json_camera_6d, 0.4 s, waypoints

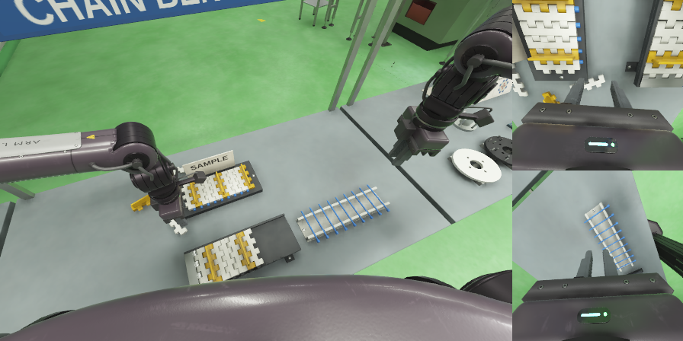R 366 -35 530, 0 57 82, -9 82 -57, 19. L -218 127 598, 0 58 81, 30 78 -56, 50. Base. Camera 665, 0 -56 -83
{"right": {"position": [0.366, -0.035, 0.530], "rotation": [0.996, 0.070, -0.054, -0.088, 0.820, -0.565], "gripper": 0.019}, "left": {"position": [-0.218, 0.127, 0.598], "rotation": [0.955, -0.245, 0.170, 0.298, 0.776, -0.555], "gripper": 0.050}, "base": [0.000, 0.000, 0.000]}

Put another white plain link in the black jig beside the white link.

{"right": {"position": [0.366, -0.035, 0.530], "rotation": [0.996, 0.070, -0.054, -0.088, 0.820, -0.566], "gripper": 0.019}, "left": {"position": [-0.258, 0.141, 0.653], "rotation": [0.745, -0.552, 0.375, 0.667, 0.614, -0.421], "gripper": 0.050}, "base": [0.000, 0.000, 0.000]}
